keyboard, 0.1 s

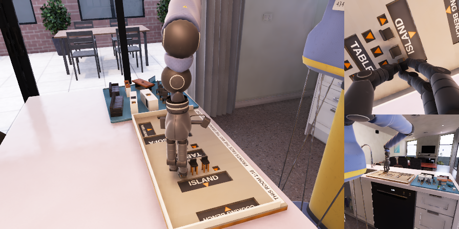R 10 461 586, 2 100 -5, -19 -5 -98, 3, tips 0 -15 176, 15 17 177, -15 3 175. Base. Camera 515, -1 45 89, 100 3 0

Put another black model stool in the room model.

> z8 thumb 0 -2 0 index 0 2 0 middle 0 2 0
